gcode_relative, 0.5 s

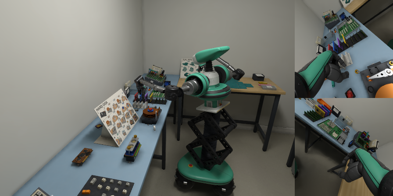R 334 -398 227, 0 0 -100, 87 50 0, 15, tips 15 26 124, 16 68 125, 6 44 75, -10 40 66, -21 39 60. L 439 427 143, -1 0 -100, -61 80 1, 8, tips 15 -31 124, 15 -64 126, 7 -43 74, -10 -40 66, -21 -39 59. Base. Camera -698 1517 762, 66 -66 -37, -71 -70 -2

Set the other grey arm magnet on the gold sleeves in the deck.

T1 G91 G1 X0.0 Y0.0 Z0.0 A0.0 B0.0 C0.0 S14.3
T2 G91 G1 X56.7 Y24.0 Z-38.5 A0.2 B-0.4 C42.4 S8.1
